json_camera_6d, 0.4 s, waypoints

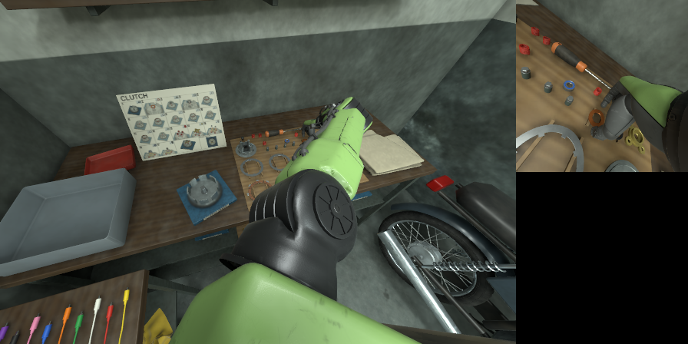R 255 -177 906, -1 64 76, -30 -73 61, 29, tips 15 16 124, 15 77 125, 6 43 75, -10 40 66. Base. Head -66 52. Camera 646, 0 -61 -79
{"arm": {"position": [0.255, -0.177, 0.906], "rotation": [-0.953, 0.225, -0.203, -0.303, -0.731, 0.612], "gripper": 0.029, "thumb": [0.015, 0.016, 0.124], "index": [0.015, 0.077, 0.125], "middle": [0.006, 0.043, 0.075], "ring": [-0.010, 0.040, 0.066]}, "base": [0.000, 0.000, 0.000], "head": [-1.153, 0.909]}

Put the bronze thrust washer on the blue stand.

{"arm": {"position": [0.255, -0.169, 0.917], "rotation": [-0.961, 0.217, -0.172, -0.277, -0.752, 0.598], "gripper": 0.028, "thumb": [0.015, 0.017, 0.124], "index": [0.015, 0.076, 0.125], "middle": [0.006, 0.043, 0.074], "ring": [-0.010, 0.040, 0.066]}, "base": [0.000, 0.000, 0.000], "head": [-1.152, 0.909]}
